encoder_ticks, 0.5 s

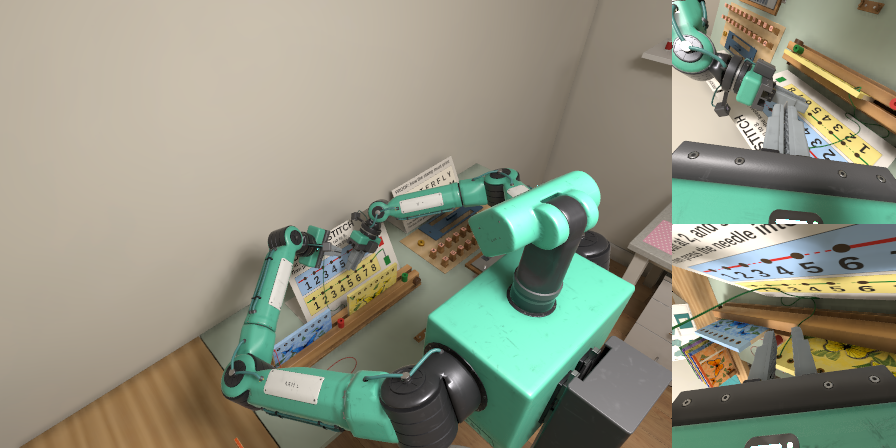R joints 74 35 -95 79 -66 50 -152, 661 -96 177, 0 62 -79, 1 -79 -62, 18. L joints 61 26 -60 87 97 -67 -117, 634 -20 317, -5 -75 -65, -29 64 -71, 3. Torso joints 787. Base. Camera -138 554 1279, 60 -45 -66, -63 -77 -5
2892,2447,962,2944,1299,2612,319,18,2746,2340,1364,3035,3147,1283,718,3,787,0,0,2048

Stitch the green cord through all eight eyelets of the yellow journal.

2890,2444,962,2942,1298,2610,319,18,2691,2314,1281,3006,3000,1332,571,0,787,0,0,2048
